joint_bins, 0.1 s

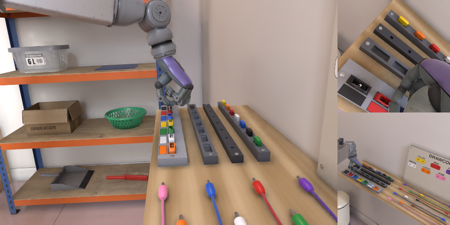R joints -38 78 185 -9 -67 32, 586 414 31, -38 -8 -92, 91 13 -39, 0, tips 17 40 104, 20 52 102, 7 34 77, -8 29 69, -17 31 62. Torso joints 697. Base. Camera 740 -242 212, -22 94 -28, 98 21 -5

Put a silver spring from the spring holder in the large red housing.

128 128 128 128 128 128 1 128 128 128 128 128 128 128 128 128 128 128 128 128 128 128 128 128 128 128
